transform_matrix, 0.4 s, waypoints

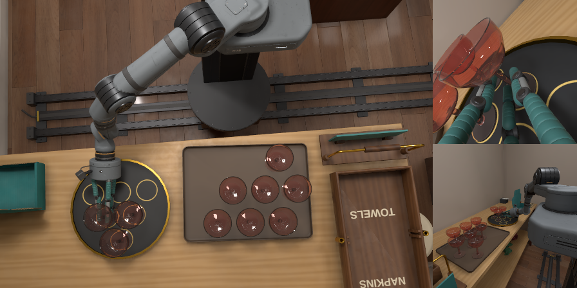R 606 -492 892, 94 -11 -32, -12 -99 0, 26. Base. Camera 617 -128 2253, -17 2 -99, 8 100 1
matrix: 0.322 -0.118 0.939 0.606 -0.036 -0.993 -0.112 -0.492 0.946 0.003 -0.324 0.892; gripper: 0.026
base: 0.000 0.000 0.000

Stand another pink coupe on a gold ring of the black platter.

matrix: 0.331 -0.102 0.938 0.571 -0.030 -0.995 -0.098 -0.482 0.943 0.004 -0.333 0.901
